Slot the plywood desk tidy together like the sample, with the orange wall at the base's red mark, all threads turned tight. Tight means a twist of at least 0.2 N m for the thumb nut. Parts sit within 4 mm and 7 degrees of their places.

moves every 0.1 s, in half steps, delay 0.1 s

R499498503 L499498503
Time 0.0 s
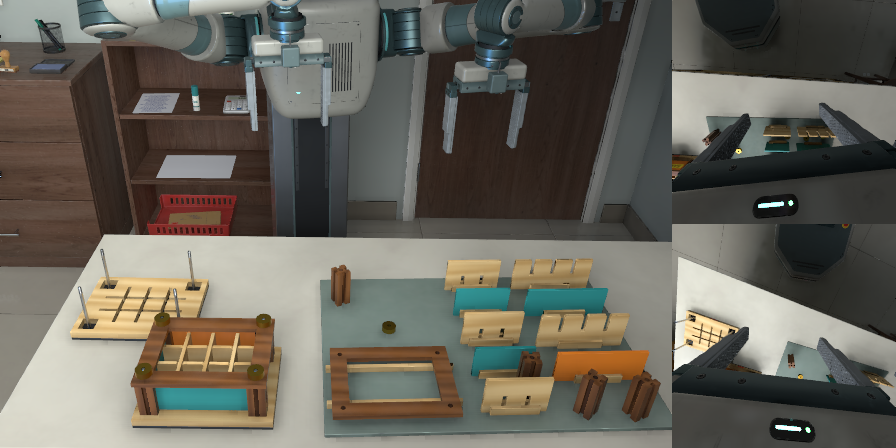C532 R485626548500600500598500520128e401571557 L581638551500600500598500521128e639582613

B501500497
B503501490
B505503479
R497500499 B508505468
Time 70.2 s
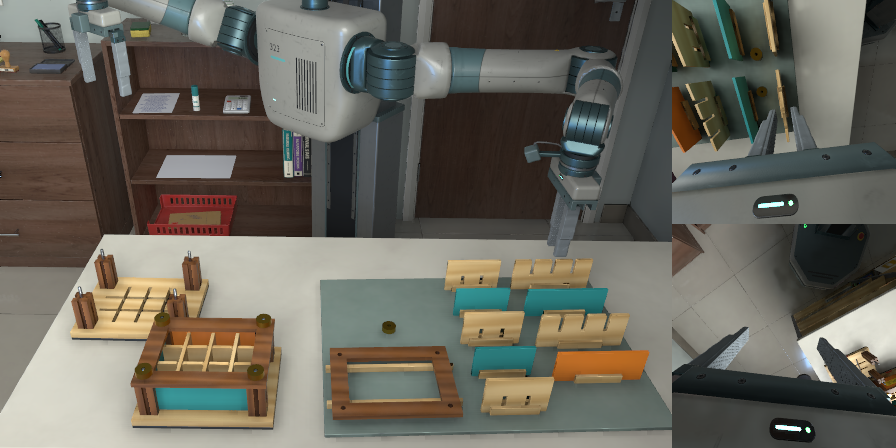C532 R379626600500600500577500436128e344579674 L617675514500600501497499600026e645611593

hold
hold
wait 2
L497498502
hold
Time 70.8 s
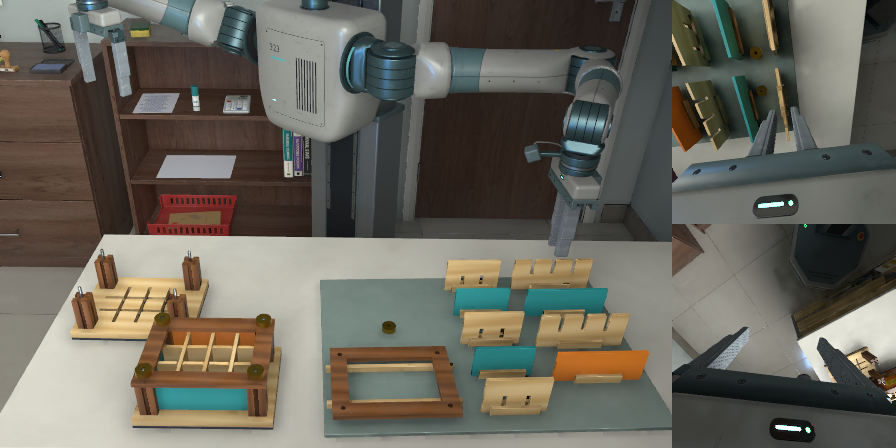C532 R379626600500600500577500436128e344579674 L617675514500600501497499600026e645611594

hold
hold
L500522500
L500546500
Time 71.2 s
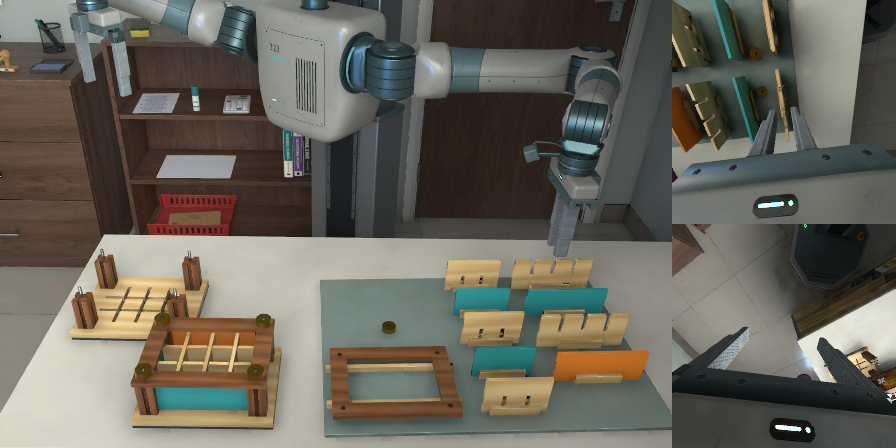C532 R379626600500600500577500436128e344579674 L617675514500600501497499600026e645611593

L500568500
L500574500e500526500
L501570502e500528500
L499558503
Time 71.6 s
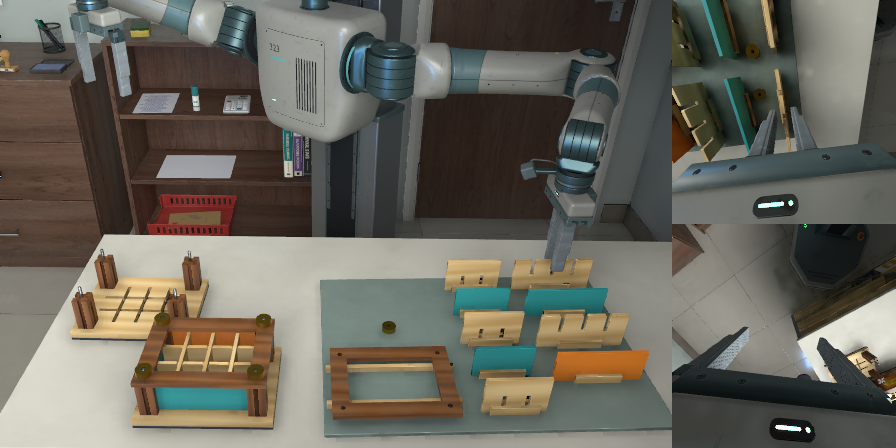C532 R379626600500600500577500436128e344579674 L617689513500600501497499600026e645615593

L499536503
hold
hold
L499500503499498498474
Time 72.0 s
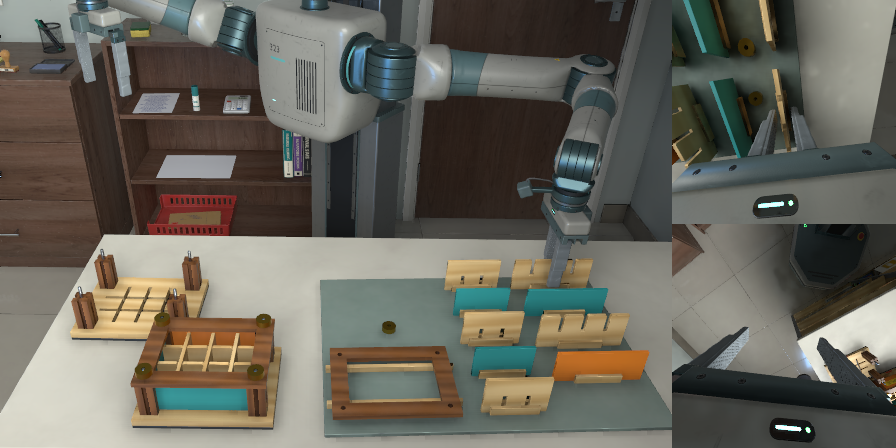C532 R379626600500600500577500436128e344579674 L617694514500600501497499600026e645616592

hold
L501498502500500500500
hold
hold
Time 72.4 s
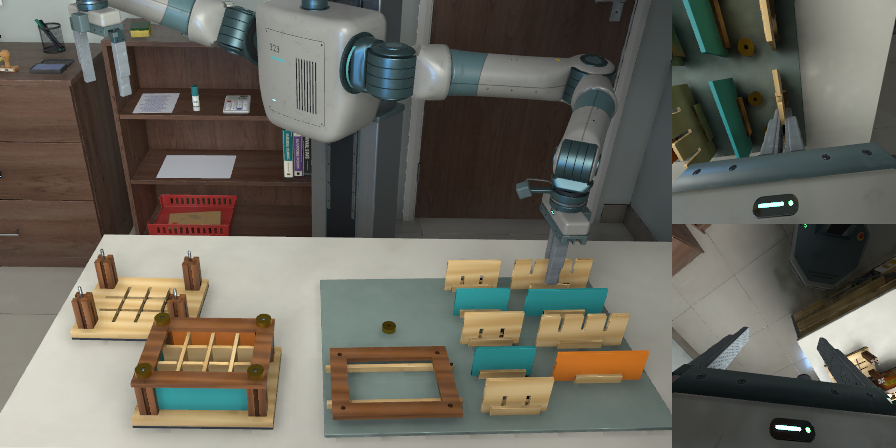C532 R379626600500600500577500436128e344579674 L617694514500600501496499600006e645616592

hold
L499470503
L499440503e501484506
L497404502e501476502
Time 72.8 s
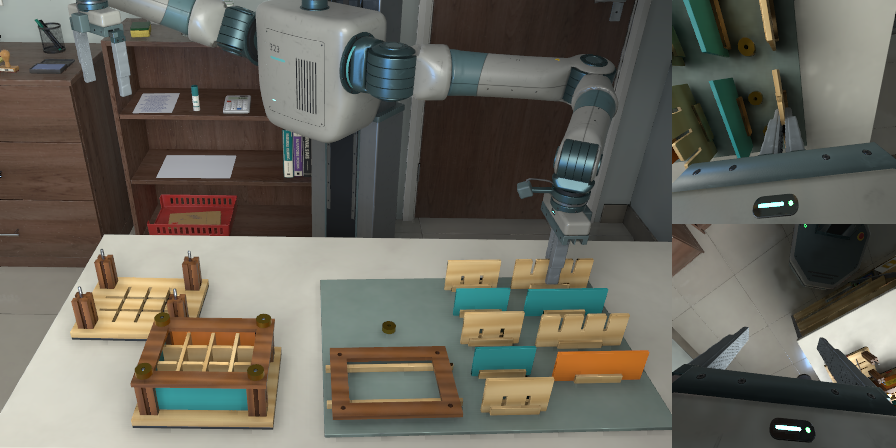C532 R379626600500600500577500436128e344579674 L617691513500600501496499600006e645615593

Re500500500 L489384502e501470497
L473374498e500462484
L450378495e499464463
L422396491500500500500e498462450
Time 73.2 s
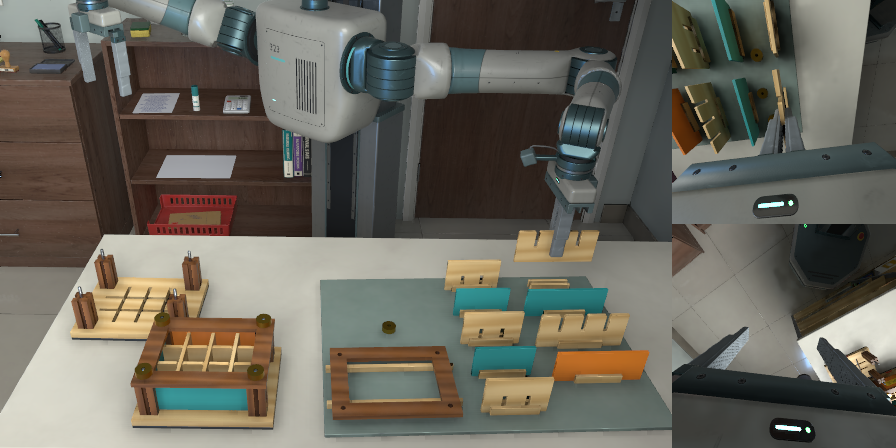C532 R379626600500600500577500436128e344579674 L613669513500600500496500600006e645609591

L398418490e494446436
L381446489e489448420
L371464488e484462404
L365482486e480486390
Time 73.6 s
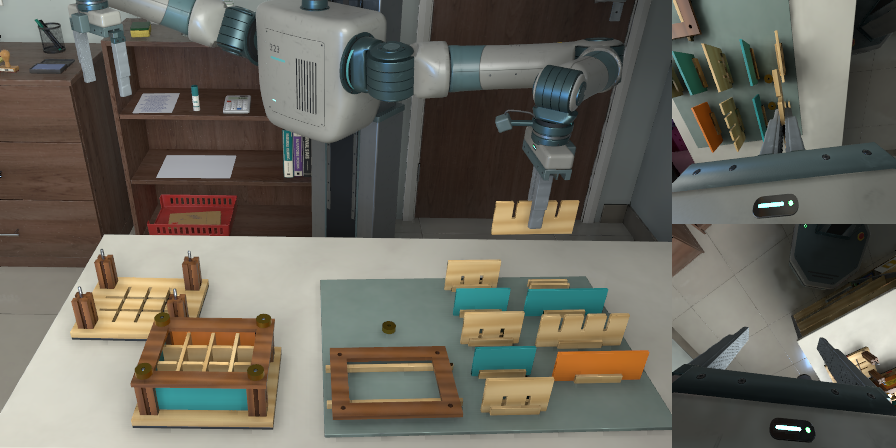C532 R379626600500600500577500436128e344579674 L593657511501600500496500600006e644600577

L363492487501502502500e473500378
L363498487e465508369
L363500487e457516364
L365500486
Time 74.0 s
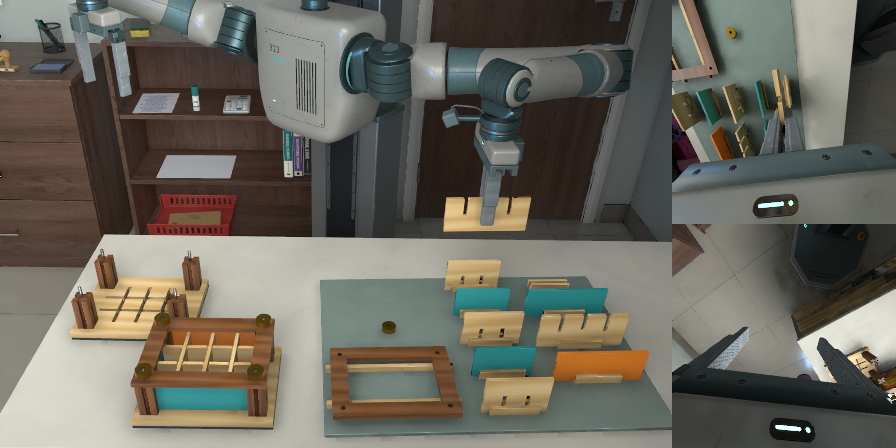C532 R379626600500600500577500436128e344579674 L569657508501600501497499600006e638601555

L365500486499502503500
L365500486
L365498486
L362498486
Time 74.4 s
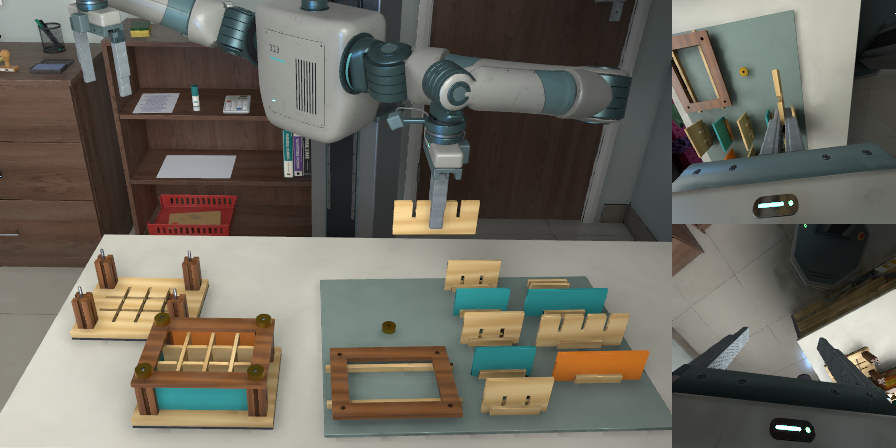C532 R379626600500600500577500436128e344579674 L545657505501600501498499600006e624606529

L363498487
Re499502498 L363500487500502500500e369534378
L365498486
L365498486498502501500
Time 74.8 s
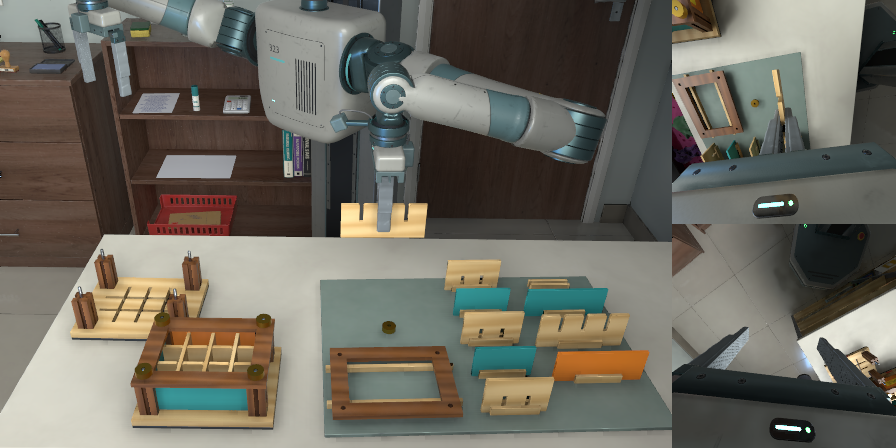C532 R379626600500600500577500436128e344579674 L524657503501600501499499600006e601613506

L365498486
L365500486498502501500e363506429
L365498486e368488440
L365498486e372470452
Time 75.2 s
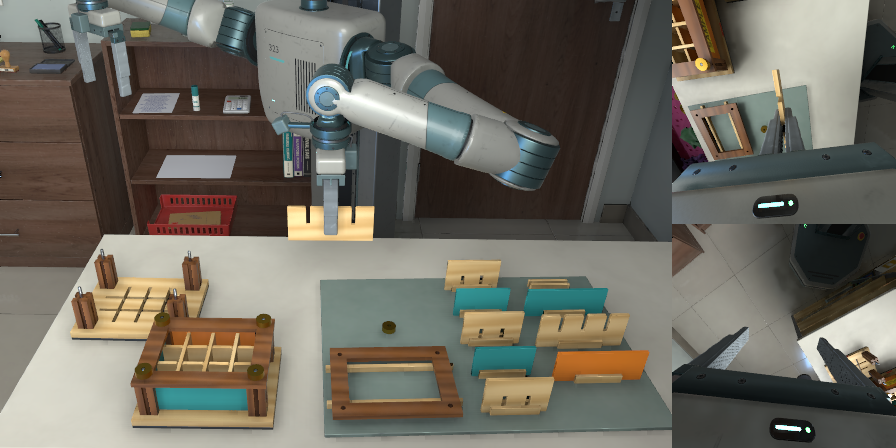C532 R379626600500600500577500436128e344579675 L496657499501600501500499600006e577614493

Re501498497 L365498486e374468462
L365498486499502503500e374474469
L365500486e374466478
L367498485e376472484
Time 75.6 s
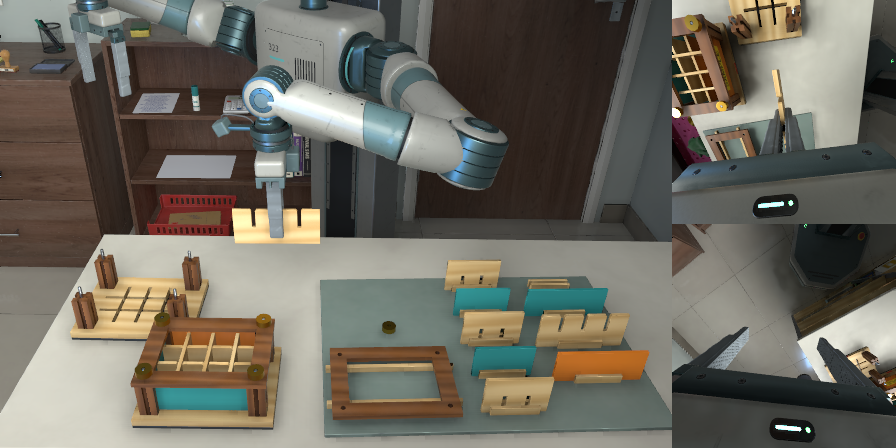C532 R379626600500600500577500436128e344579675 L475657497501600501500499600006e554609487

L367498485e371476492
L367498485498502501500e370490498
L366500483
L366498483
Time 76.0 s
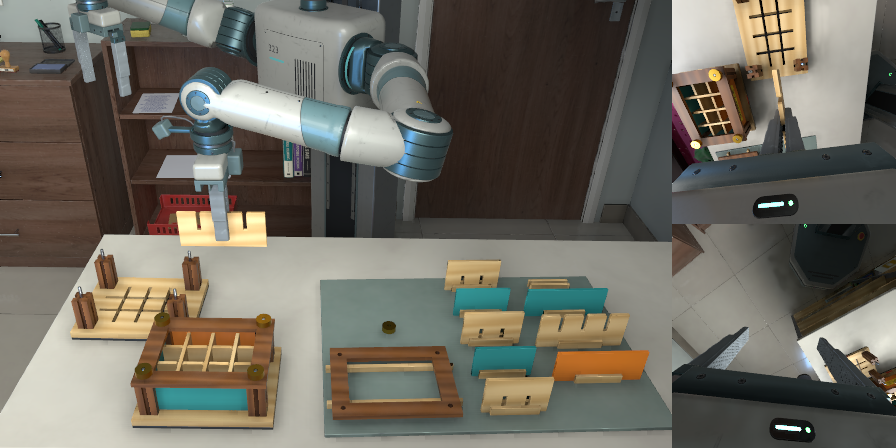C532 R379626600500600500577500436128e344579675 L451657494502600501501499600006e530605486

L366500483
L369500484
L377500486
L404500488498502504500
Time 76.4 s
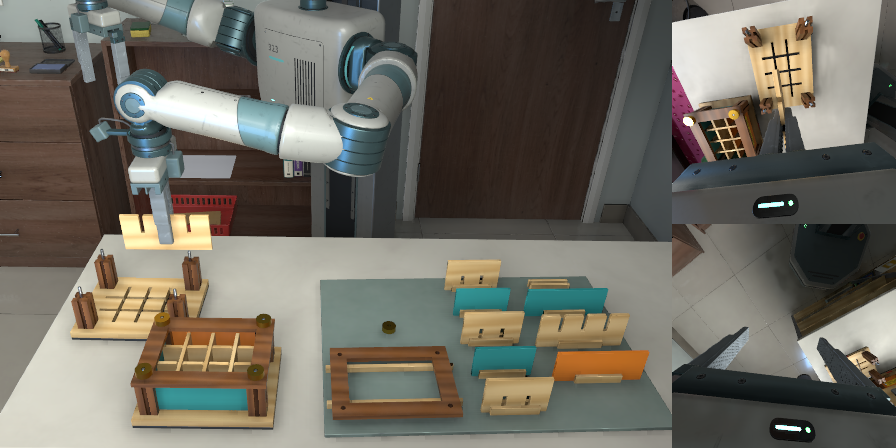C532 R379626600500600500577500436128e344579675 L424657491502600501501499600006e507605491

L434500491
L465498493
hold
hold
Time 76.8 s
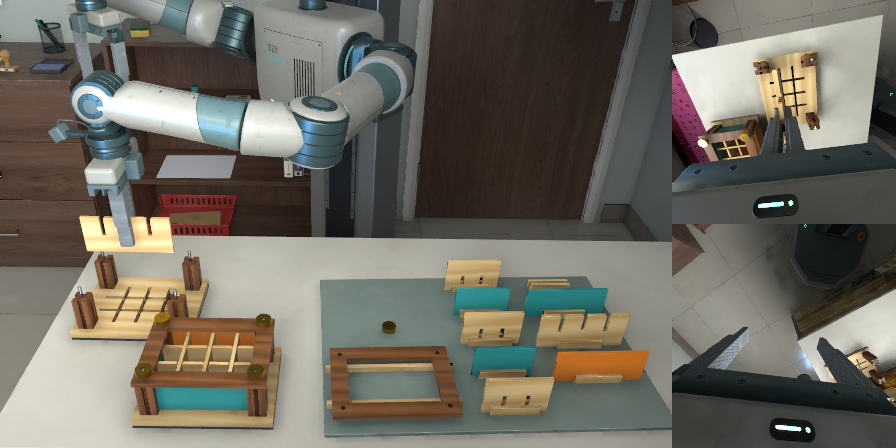C532 R379626601500600500577500436128e344579675 L415658490501600500502500600006e499604493

hold
hold
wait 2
L505498501
hold
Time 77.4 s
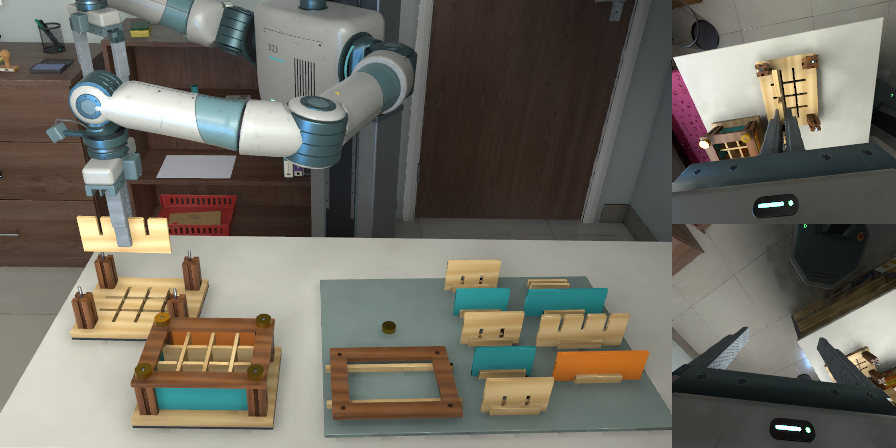C532 R379626601500600500577500436128e344579675 L415658490500600500502500600006e499604493

hold
L504498500
hold
hold
L503522501
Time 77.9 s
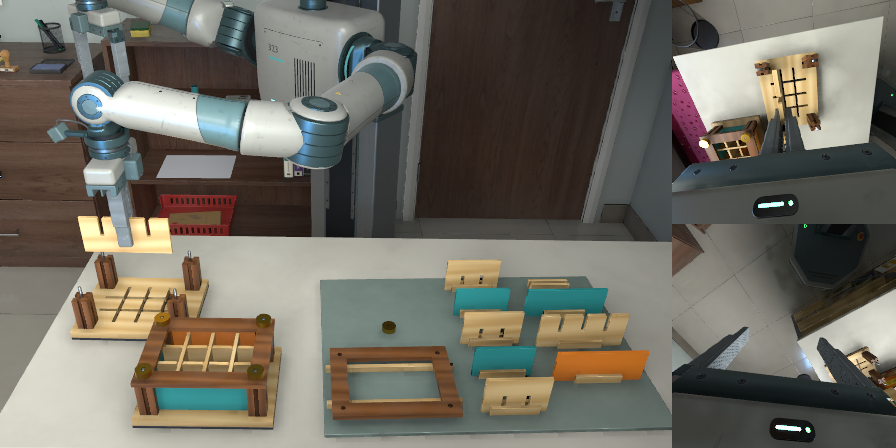C532 R379626601500600500577500436128e344579675 L415658490500600500502500600006e500604493

L503548501
L503570501502500499500
L503578501
L503582501
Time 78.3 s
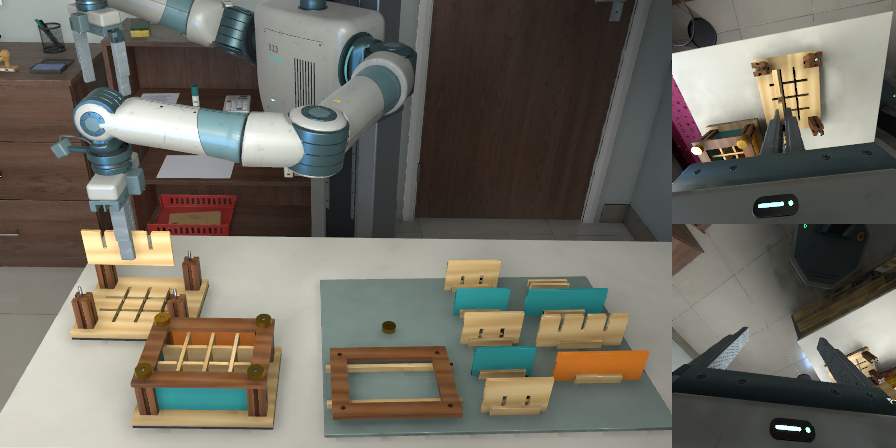C532 R379626601500600500577500436128e344579675 L415668490501600501502499600006e500610493

L503584501
L503584501
L503582501
L503570501
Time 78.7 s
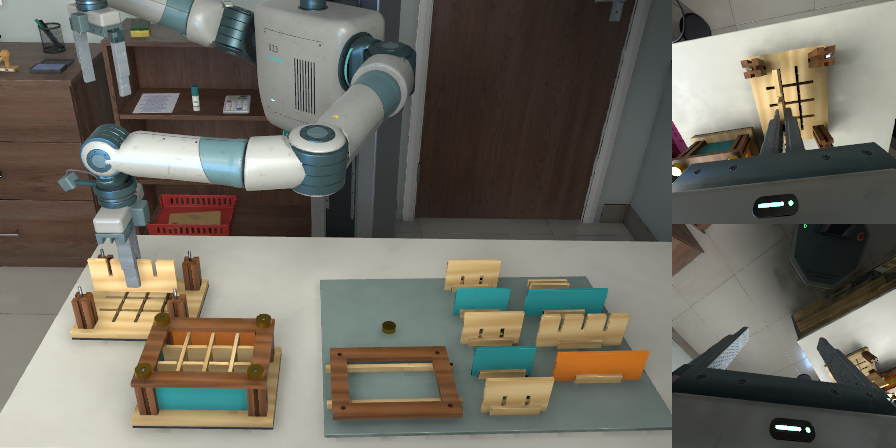C532 R379626601500600500577500436128e344579675 L416685490501600501502499600006e500618493

L503554501
L501534502
L501518502
L501510502
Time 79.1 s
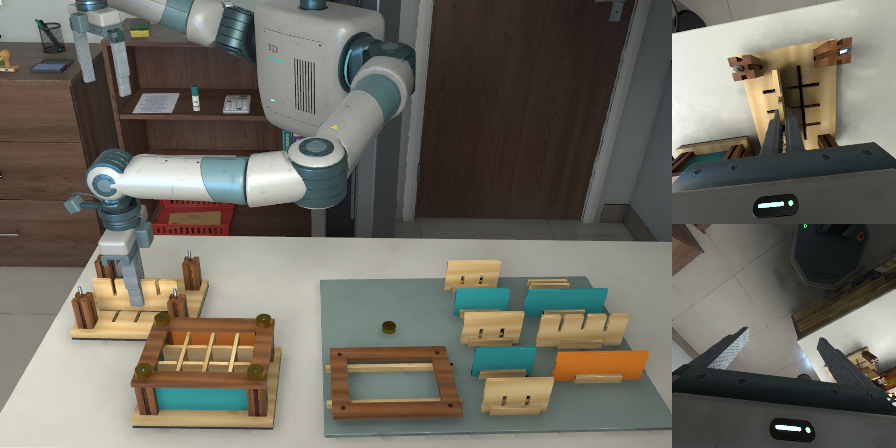C532 R379626601500600500577500436128e344579675 L415692490501600501502499600006e500623493

L503506501
L503504501
hold
hold
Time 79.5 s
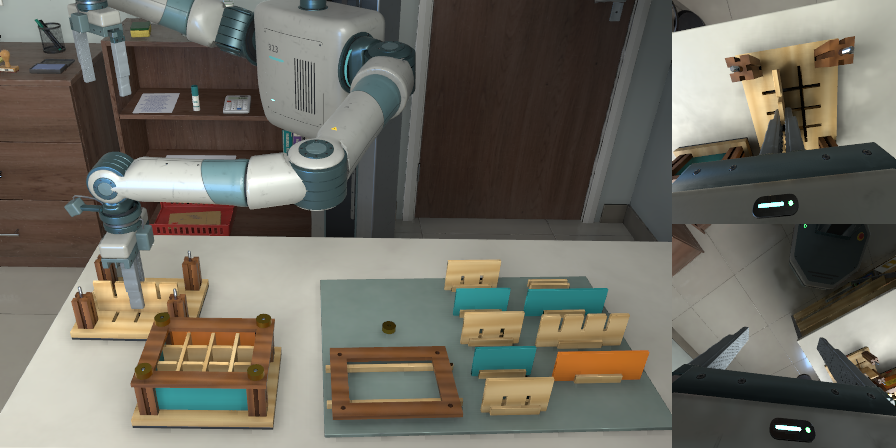C532 R379626601500600500577500436128e344579675 L415693490501600501502499600006e500623493

hold
L503502501
L503506501
L503510501
L503512501
L503510501
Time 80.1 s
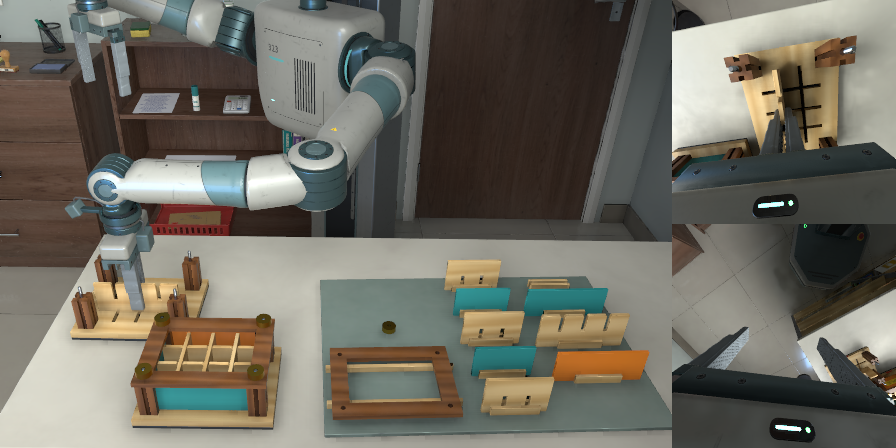C532 R379626601500600500577500436128e344579675 L415694490501600501502499600006e500624493

hold
hold
L503498501
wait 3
L503498501500500500513
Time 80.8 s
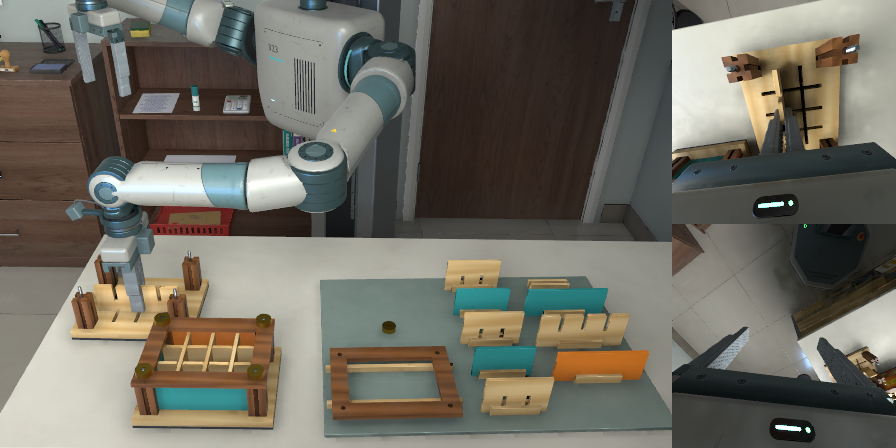C532 R379626601500600500577500436128e344579675 L415694490501600501502499600006e500624493

hold
hold
L501478502
L501452502
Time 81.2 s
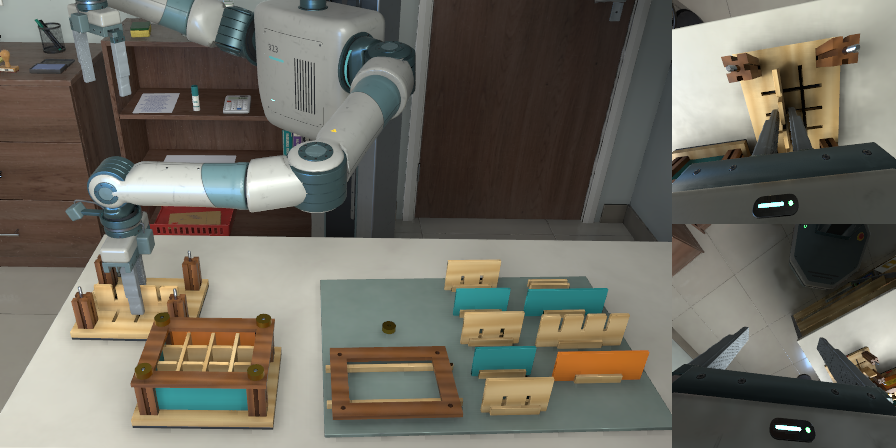C532 R379626600500600500577500436128e344579675 L416694490501600501502499600019e500624493

L504416500
L512394500
L540394497
L577414495
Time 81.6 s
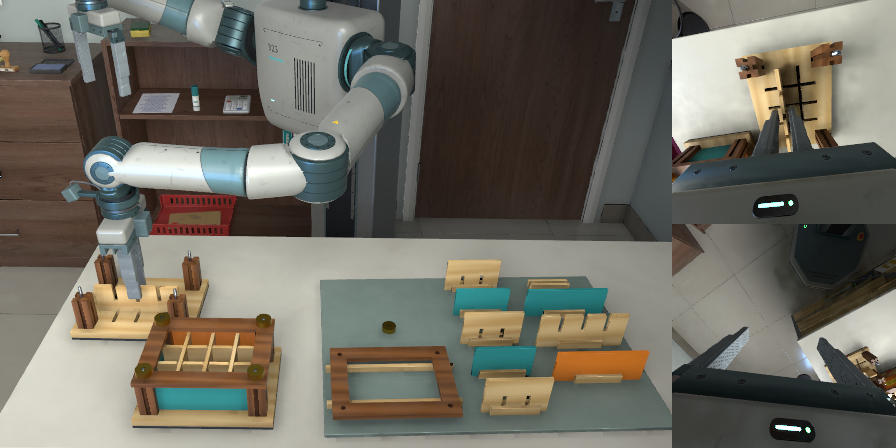C532 R379626601500600500577500436128e344579675 L417678490501600500502500600019e502616492

L610444492500498500500
L626468488500498500507
L634488489
L636496489
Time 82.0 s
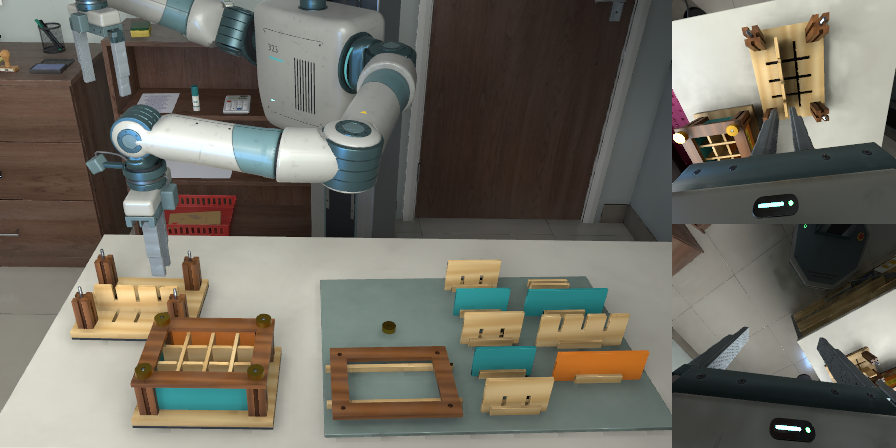C532 R379626600500600500577500436128e344579675 L438670488500600500501500600026e522612487

L636500489
L636500489
L635500490502498499500
L635500490
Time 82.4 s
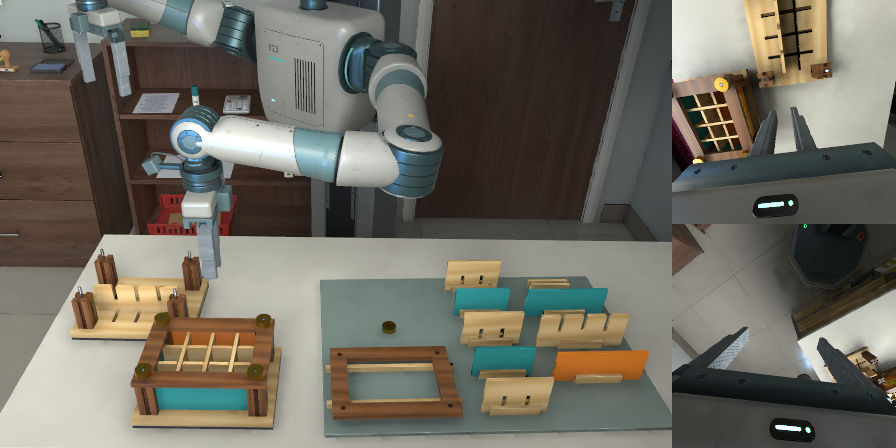C532 R379626600500600500577500436128e344579675 L461670486500600500501500600026e546613486

L635498490
L635498490
L635498490e623494533
L633500491e620490539
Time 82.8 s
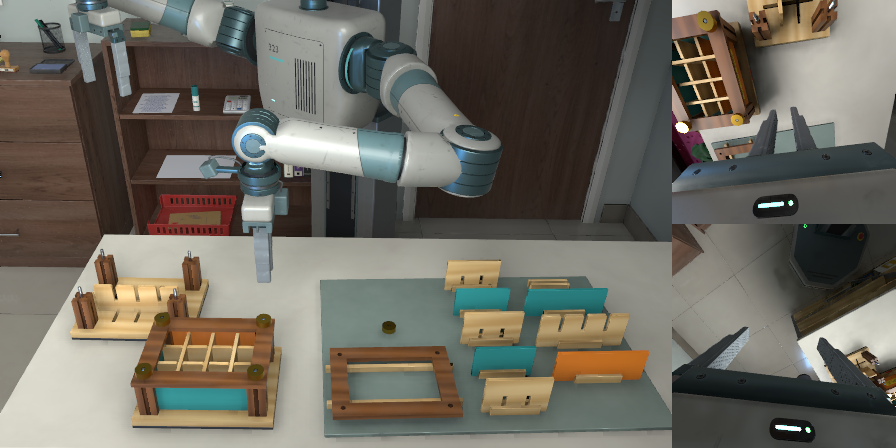C532 R379626600500600500577500436128e344579675 L482670484500600500500500600026e570614490

L632498490500498500500
L632498490
L634498489
L633498491501498497500
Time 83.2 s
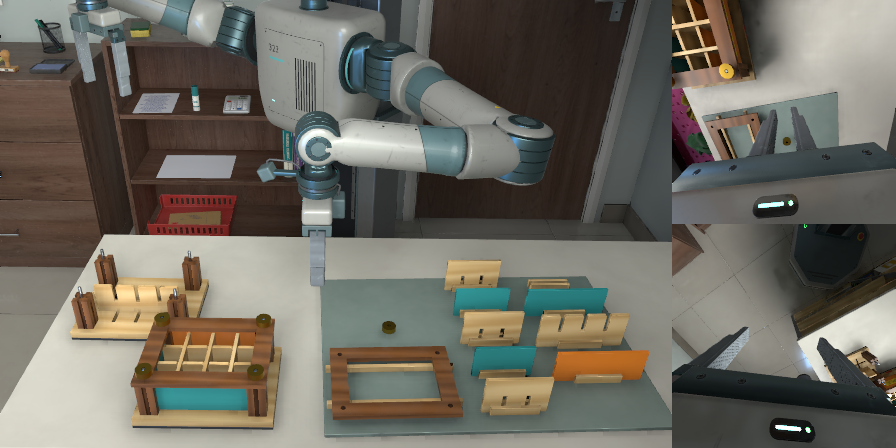C532 R379626600500600500577500436128e344579675 L506670482500600500500500600026e592612500

L633498491
L633498491
L632498490500498500500
L632498490
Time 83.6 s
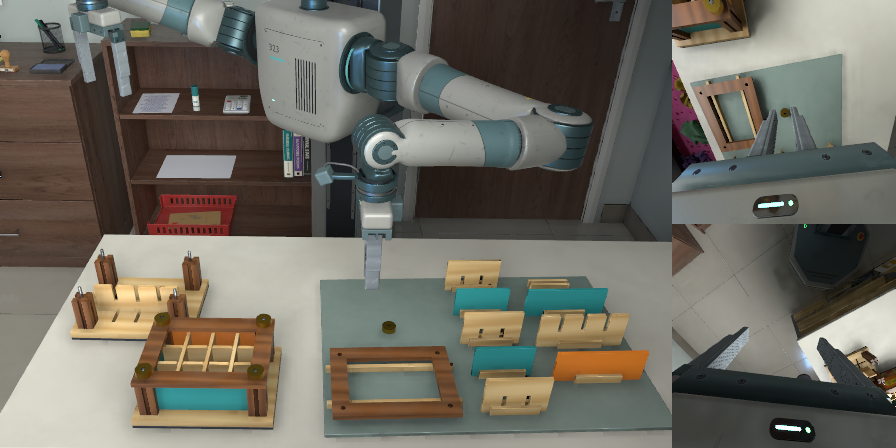C532 R379626600500600500577500436128e344579675 L533670479500600501499499600026e610612513

L632498490
L633498491
L633496491499498498500
L632496490e556498573
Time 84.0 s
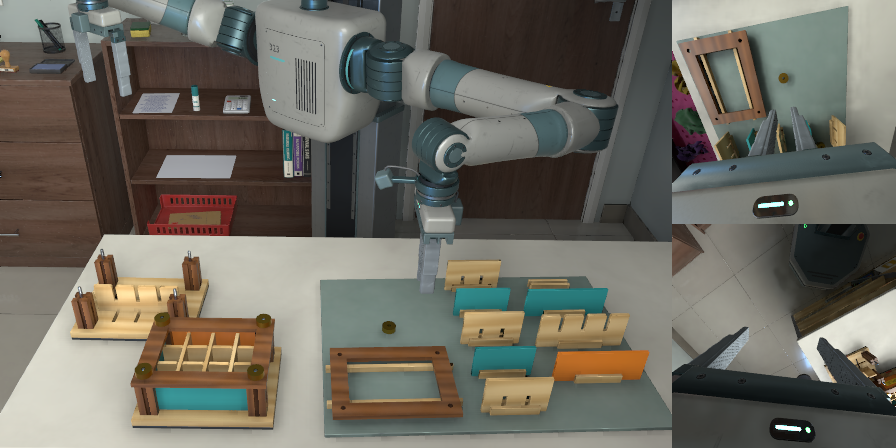C532 R379626600500600500577500436128e344579675 L556670477500600501498499600026e624610528

L632498490
L632502490
L633504491
L633506491
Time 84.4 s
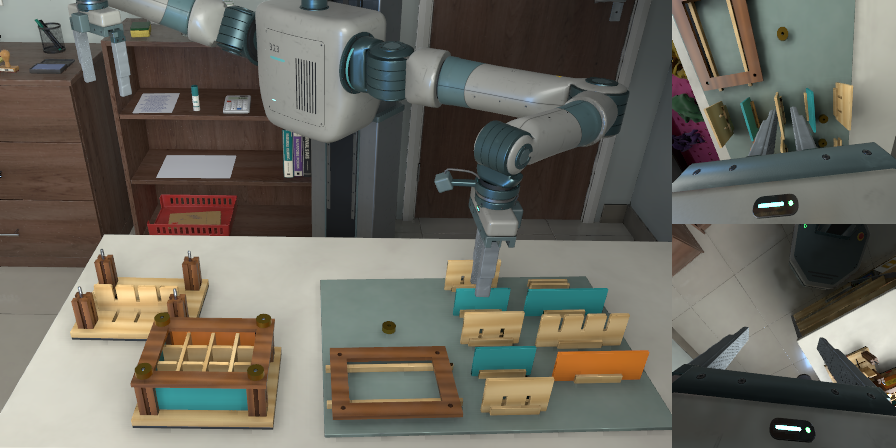C532 R379626600500600500577500436128e344579675 L580671475500600500498500600026e632609542

L631506493499498498500
L630508491e522498548
L629512492e516504535
L626514491
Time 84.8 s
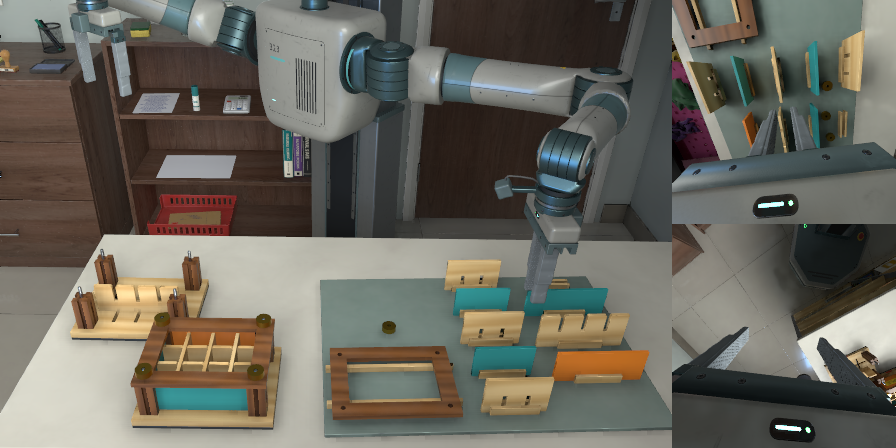C532 R379626600500600500577500436128e344579675 L600673473500600500497500600026e637609551

L604512493
L575508496499498498500
L541504498
L519500500
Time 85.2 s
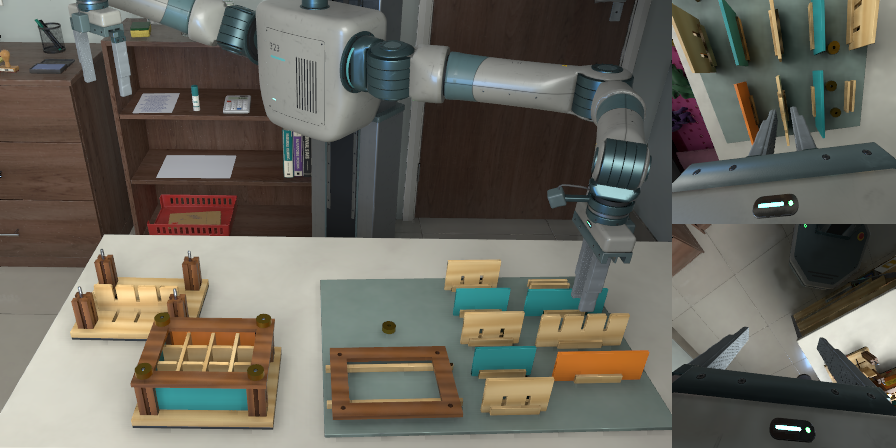C532 R379626600500600500577500436128e344579675 L618675471500600500496499600026e638608554

hold
hold
L499496503500500500500
L499498503
L498516501
